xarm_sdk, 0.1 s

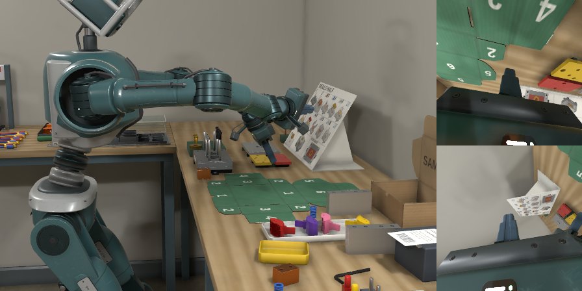R 654 20 1113, 72 69 -12, -34 19 -92, 0. L 587 220 916, 44 1 -90, -2 100 0, 0. Base. Camera 207 -1697 1386, 10 97 -21, 99 -10 0
right.set_servo_cartesian([653.7, 20.4, 1113.4, -97.5, 21.8, -49.0])
right.set_gripper_position(0)
left.set_servo_cartesian([586.7, 219.7, 916.1, 180.0, 26.1, -178.7])
left.set_gripper_position(0)
base.move(0.0, 0.0, 0.0)

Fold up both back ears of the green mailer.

right.set_servo_cartesian([671.9, -21.4, 1070.3, -111.8, 40.1, -71.6])
right.set_gripper_position(4)
left.set_servo_cartesian([586.3, 220.0, 915.6, 180.0, 26.0, -178.7])
base.move(-0.1, -0.2, 0.0)
